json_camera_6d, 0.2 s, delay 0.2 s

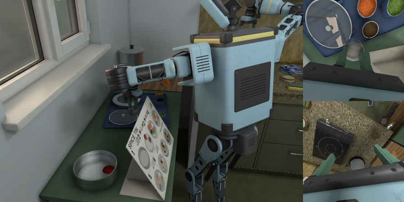R 671 -476 1675, -1 88 48, -87 23 -43, 110. L -110 35 1395, -1 88 48, 80 29 -53, 32. Base. Camera 832, 0 -88 -48
{"right": {"position": [0.671, -0.476, 1.675], "rotation": [0.488, 0.419, -0.766, -0.873, 0.229, -0.431], "gripper": 0.110}, "left": {"position": [-0.110, 0.035, 1.395], "rotation": [0.604, -0.377, 0.702, 0.797, 0.294, -0.528], "gripper": 0.032}, "base": [0.000, 0.000, 0.000]}

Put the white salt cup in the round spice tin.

{"right": {"position": [0.671, -0.476, 1.675], "rotation": [0.488, 0.418, -0.766, -0.873, 0.229, -0.431], "gripper": 0.110}, "left": {"position": [-0.137, 0.081, 1.307], "rotation": [0.602, -0.377, 0.704, 0.799, 0.291, -0.527], "gripper": 0.042}, "base": [0.000, 0.000, 0.000]}
